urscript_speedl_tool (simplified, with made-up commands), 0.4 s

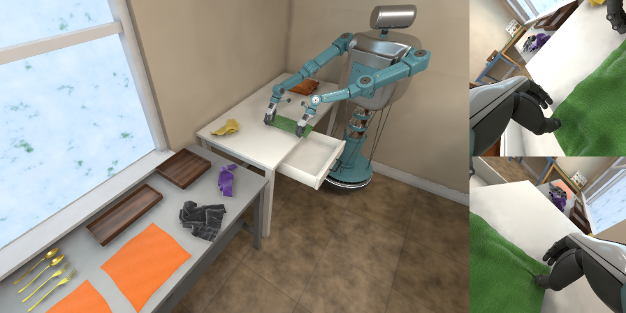R 210 931 1448, 3 100 3, -68 5 -73, 32, tips 15 24 124, 21 70 125, 4 70 125. L 388 930 1300, 3 100 3, 69 -5 73, 33, tips 15 -23 124, 21 -71 125, 4 -71 125. Base. Camera 1759, -3 65 76, 100 4 0

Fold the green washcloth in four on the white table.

right: speedl(in_tool([-0.001, 0.024, -0.023, -0.13, -0.01, 0.00]), a=5)
right: rq_move(144)
right: set_thumb([0.000, -0.011, 0.000])
right: set_index([0.000, 0.009, 0.000])
right: set_middle([0.000, 0.010, 0.000])
left: speedl(in_tool([0.000, -0.018, -0.021, 0.12, 0.00, 0.00]), a=5)
left: rq_move(145)
left: set_thumb([-0.001, 0.009, 0.000])
left: set_index([0.000, -0.010, 0.000])
left: set_middle([0.000, -0.010, 0.000])
set_base([0.000, 0.000, 0.000])
